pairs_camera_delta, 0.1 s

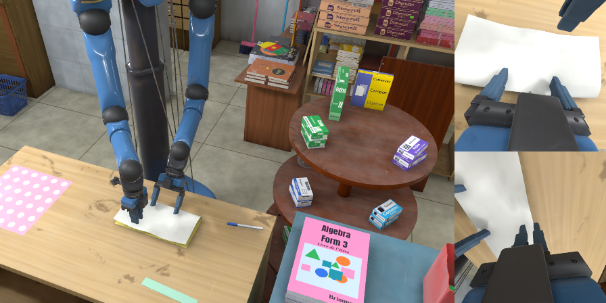R -328 241 1485, -4 80 60, -38 54 -75, 16. L -241 214 1582, -27 96 4, -92 -27 27, 90. Camera 1225, 3 -76 -65

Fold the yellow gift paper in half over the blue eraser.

R: position x=-19 y=-30 z=+23 rotation rx=-6.6 ry=-2.1 rz=+2.2 | L: position x=+18 y=-17 z=-26 rotation rx=+0.1 ry=+0.0 rz=-0.1 grip=-10
